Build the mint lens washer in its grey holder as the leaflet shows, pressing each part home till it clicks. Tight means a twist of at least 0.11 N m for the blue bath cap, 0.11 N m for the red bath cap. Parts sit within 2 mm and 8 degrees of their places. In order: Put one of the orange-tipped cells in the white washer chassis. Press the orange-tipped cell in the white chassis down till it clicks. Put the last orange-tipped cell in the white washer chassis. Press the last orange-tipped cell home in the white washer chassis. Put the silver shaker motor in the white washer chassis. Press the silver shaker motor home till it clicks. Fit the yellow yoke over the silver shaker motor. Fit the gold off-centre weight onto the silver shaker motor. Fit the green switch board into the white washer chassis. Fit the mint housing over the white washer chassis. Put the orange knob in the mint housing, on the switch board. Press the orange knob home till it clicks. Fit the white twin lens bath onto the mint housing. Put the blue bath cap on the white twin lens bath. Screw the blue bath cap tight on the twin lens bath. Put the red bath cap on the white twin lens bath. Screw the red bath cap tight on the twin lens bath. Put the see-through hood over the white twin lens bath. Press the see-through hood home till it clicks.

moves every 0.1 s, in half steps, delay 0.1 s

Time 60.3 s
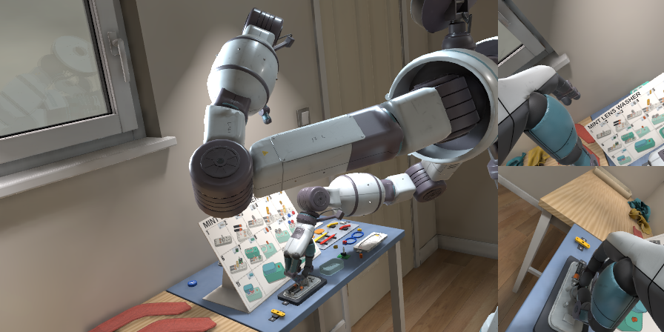C514 R512680574497600497430496428000t524546631i527570633m509554593e633637640 L487548563500600500573500432119t522514652i530370654m506370654e474560458

R500532503t502508498i501494498m500499496
Rt502512497i502491497m500500496
Rt502513496i502489496m500500496
Rt503513496i502488496m500500496
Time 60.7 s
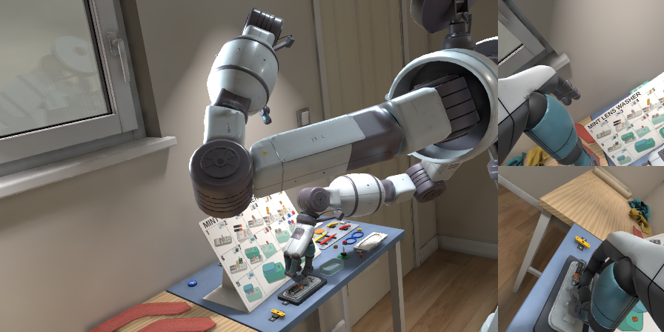C514 R512680574497600497430496428000t524547630i528569632m509554589e633637640 L487548563500600500573500432119t522514652i530370654m506370654e474560458

R502522501t502513496m500500496
R500508500500500500500i501489496m500500496
R500502500t501506498i500494498m500500499
Rt500500499i500500499m500500502
